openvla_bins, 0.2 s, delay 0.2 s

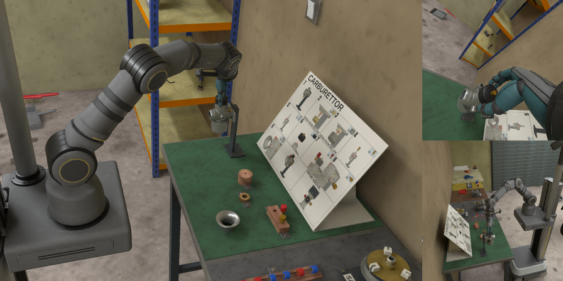R 32 -134 1416, -4 83 55, 8 -54 83, 48, tips 13 9 105, 20 69 106, 5 69 105. Base. Camera 903, 6 -82 -56

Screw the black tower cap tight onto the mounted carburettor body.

128 128 128 129 129 129 117 128 130 128 128 126 128 128 126 128 128 128 128
